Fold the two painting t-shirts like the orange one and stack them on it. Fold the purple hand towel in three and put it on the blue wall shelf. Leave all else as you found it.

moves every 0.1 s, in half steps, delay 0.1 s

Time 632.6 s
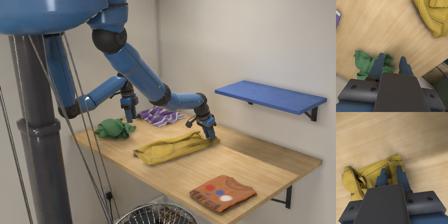C520 R545695692527593524557504418025e485612617 L446673706508600503469506405039e383635654

R498500502506500502500
R498500502506500502500
R496500504506498502500
R496500506506498504500
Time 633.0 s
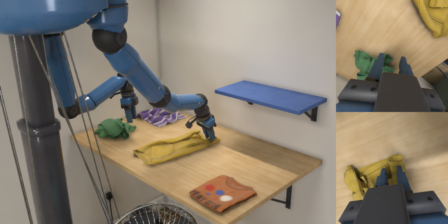C520 R545695692526593527558508419025e484613616 L446673706508600503469506405039e383635654

R496500508506500504500
R496498508506500502500
R494500508506498502500
R493500510506498504500
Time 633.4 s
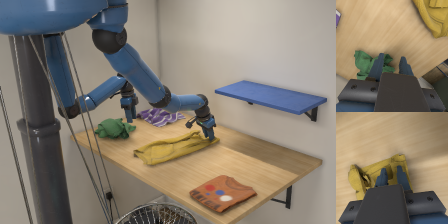C520 R543695694523592532558514420025e485614615 L446673706508600503469506405039e383635654

R491498511
R489498513502500500500
R485498517502500500500
R485498519
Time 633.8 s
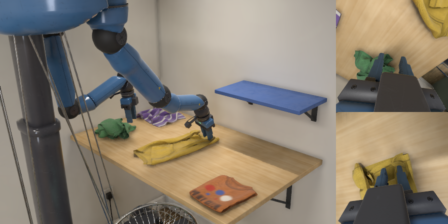C520 R541695697521591535558517421025e484613617 L446673706508600503469506405039e383635654

R485496519
R487496515
R491494511
R494490508
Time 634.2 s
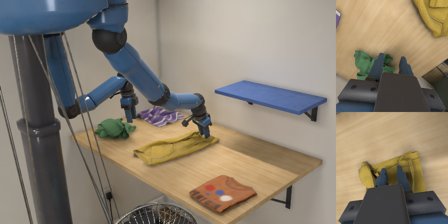C520 R538695700521591535558517421025e484611619 L446673706508600503469506405039e383635654

R494486508
R496486506
R496484504
R496482502
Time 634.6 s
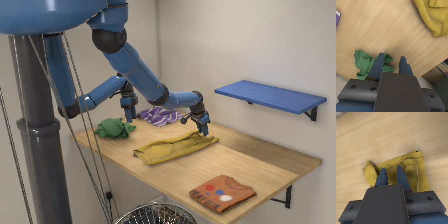C520 R537692702521591535558517421025e482612619 L446673706508600503469506405039e383635654

R498482502
R498486502
R500488500
R500492500
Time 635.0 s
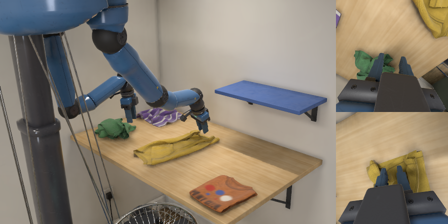C520 R537688702521591535558517421025e482613618 L446673706508600503469506405039e383635654

hold
hold
R502500502500500498500 L503500488500506500500
R504500502498500496500 L508502474502514500500
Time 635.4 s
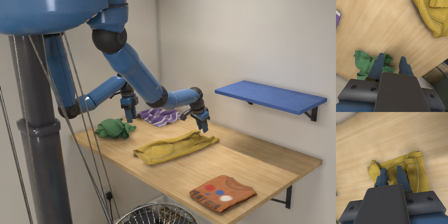C520 R537688702521591535558517421025e481613618 L446673706508600503469506405039e383635654

R506500500496498496500 L512504461502520502500
R508500500496498494497 L513508453502524502500
R508502500496500494500 L515516447502528502500
R508506500494500494500 L518522441502530502500
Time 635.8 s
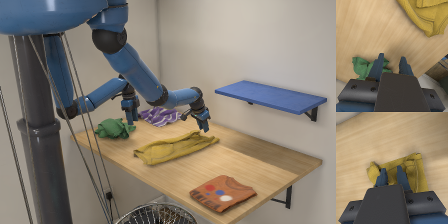C520 R538688703524591533560513421025e482612620 L449675697507600503453506412039e380636651

R508506500494500492500 L518526435502532502500
R508506500494500492500 L516530433502534502500
R506510498496500492500 L516532433502532502500
R506508500496500494500 L516534435502530502500
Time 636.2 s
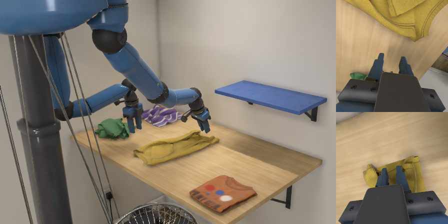C520 R540690703530591529560506420022e482610622 L453681683506600504433507426039e377636649

R506512498 L514538439500526502500
R506516500 L511540443498524502500
R504518498 L509538450498520502500
R504512498 L508532462500514500500
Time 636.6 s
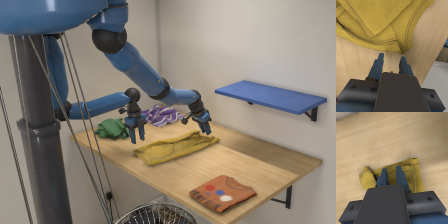C520 R541693703531591528560504420022e484605625 L456690670504600503419505441039e376636649

R502508498 L505518478500508500500
L500506492
hold
hold
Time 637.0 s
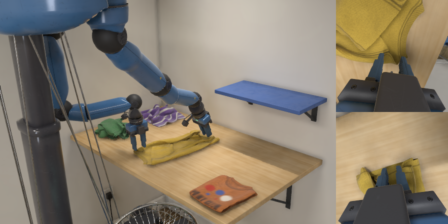C520 R542695703531591528560504420022e485604626 L457693666504600503416505445039e376636649

hold
R498508500e498512500 L500508500e500508500
R500520500e498524500 L500520500e500522500
R500526500e498528500 L500524500e500526500
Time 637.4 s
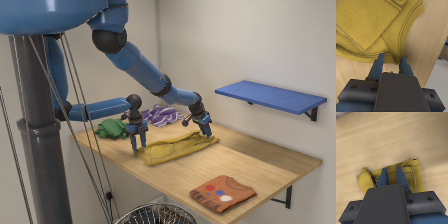C520 R541696702531591528560504420022e485606626 L457695666504600503416505445039e376638649

R500516502e498520500 L500516500e500518500
R500504500500500498497
hold
hold
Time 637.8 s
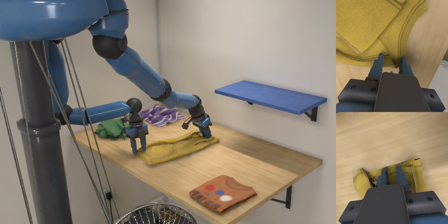C520 R542698703532590528560503420022e485610626 L457697666504600503416505445039e376640649

hold
hold
hold
hold
L500504502
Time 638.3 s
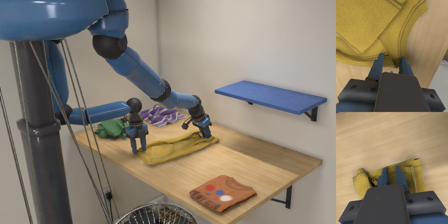C520 R542698703532590528560503420019e485610626 L457697666504600503416505445039e376640649

L502510502
L502512500
L502510500
hold
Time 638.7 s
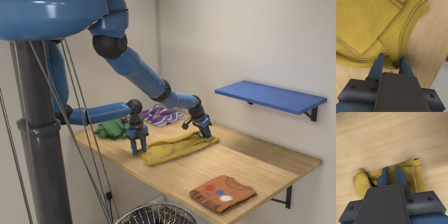C520 R542698703532590528560503420019e485610626 L457699666504600503416505445039e376640649

hold
hold
L500504502498500500492
L500506502500500500490
L500506500500500500490
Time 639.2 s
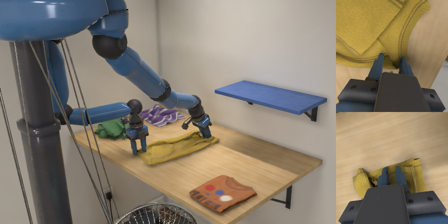C520 R542698703532590528560503420019e485610626 L457699666504600503416505445031e376640649

L500506500500500500494
hold
hold
L498506500500498500492
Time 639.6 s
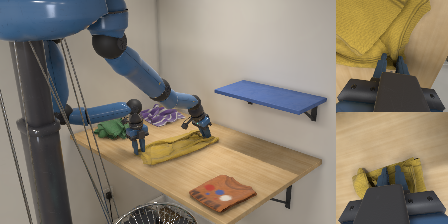C520 R542698703532590528560503420019e485610626 L457699666505600503416505445026e376640649

hold
hold
L498506500500500502493
hold
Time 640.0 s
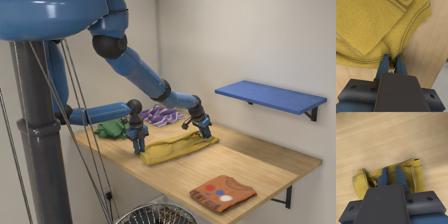C520 R542698703532590528560503420019e485610626 L457699666505600503417506445012e376640649

hold
hold
L496506500500502502495
hold
L498506500498500500500
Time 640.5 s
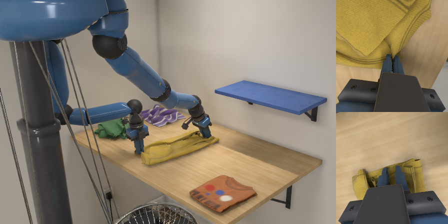C520 R542698703532590528560503420019e485610626 L457699666505600503416506445007e376640649

hold
hold
L496506500500500502500
hold
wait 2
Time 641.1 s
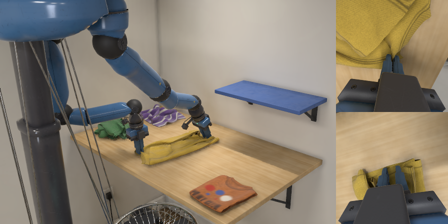C520 R542698703532590528560503420019e485610626 L457699666505600503417506445007e376640649

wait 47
L494504498
L492502496
L488502495
L486500493
L486496493
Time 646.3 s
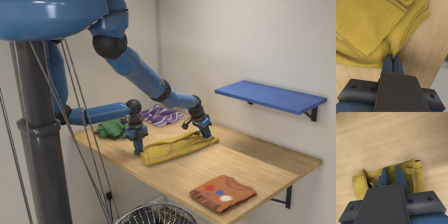C520 R542698703532590528560503420019e485610626 L456699665505600503417506445006e374640648

L486494493
L488494493
L488496493
L490498495
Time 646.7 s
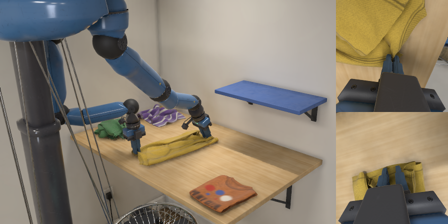C520 R542698703532590528560503420019e485610626 L453698664505600503417506445006e371640648

L492496496
hold
hold
hold
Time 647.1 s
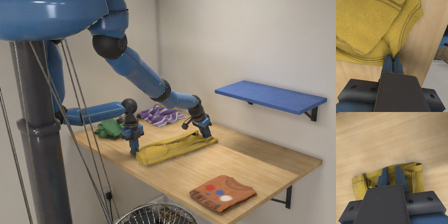C520 R542698703532590528560503420019e485610626 L452697663505600503417505445006e370640648

hold
R496488498500500502503
R490470495500500502504
R488458493498498502500
R485456487496494502506
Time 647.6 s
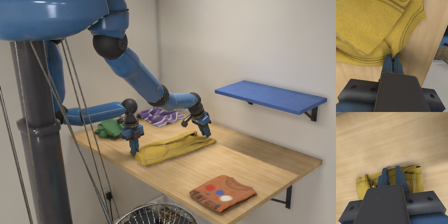C520 R540693702531591528561504421019e481616621 L452697663505600502417505445006e370640648

R483456481492488502500
R484458473490482501500
R482458465488478501500
R480464459486476501504
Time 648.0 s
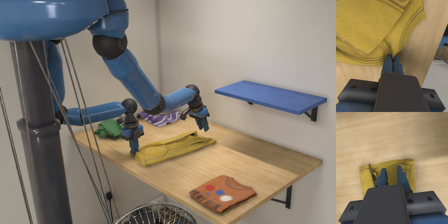C520 R536683696527593525570499429025e478622614 L452697663505600502417505445006e370640648

R477474457486474501500
R473486454486472501500
R471494452488472501500
R471496452488470501504
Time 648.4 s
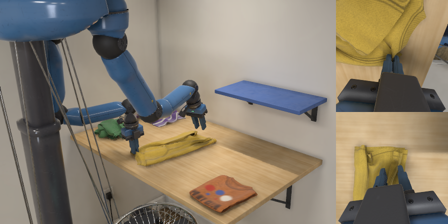C520 R531679686522595521583493445029e474627607 L452697663505600502417505445006e370640648

R467498448488468501500
R465498446488468501500
R463498446488468501500
R461498446490466501504
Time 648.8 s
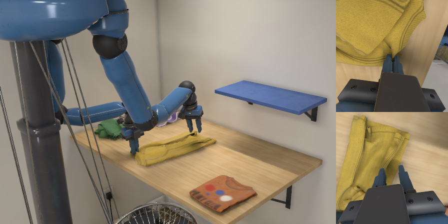C520 R523679675516597517594490468033e469632599 L452697663505600502417505445006e370640648

R457498443490466501500
R455498443488466501500
R453500445488468501500
R451500447488468501503
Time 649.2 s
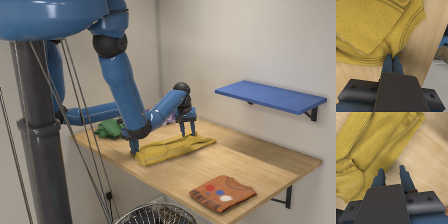C520 R513678662512598513599489494037e463637590 L452697663505600502417505445006e370640648

R447500449490468501500
R445502451490468501500
R443506452492470502500
R438512458492472502500
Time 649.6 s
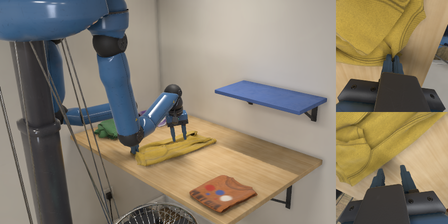C520 R502679651509599509598490518040e455639580 L452697663505600502417505445006e370640648

R434518462494472504500
R434522466494472504500
R436524470494474502500
R438524472496476502500
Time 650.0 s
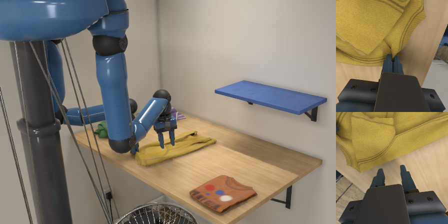C520 R487683643506600505592492539040e449640570 L452697663505600502417505445006e370640648

R439524474496480504500
R445522479496482502500
R453518481496484502500
R461514484498486502500
